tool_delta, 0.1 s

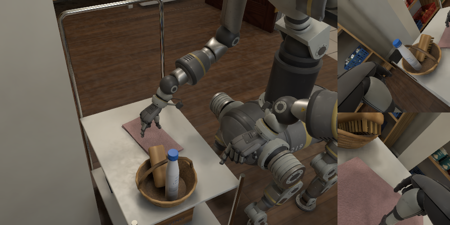R -57 882 939, 0 100 0, -80 0 -60, 49, tips 13 -4 104, 13 79 105, 5 36 62, -9 34 55, -18 33 50. L 211 689 620, 0 100 0, 98 0 22, 61, tips 13 11 103, 13 -89 104, 5 -37 62, -9 -34 55, -18 -33 50. Camera 1366, 1 64 77, 100 -2 0

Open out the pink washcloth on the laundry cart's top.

R500500505500500500499t500500500i500500500m500500500r500500500l500500500 L500500500500500500501t500500500i500500500m500500500r501500501l501500500
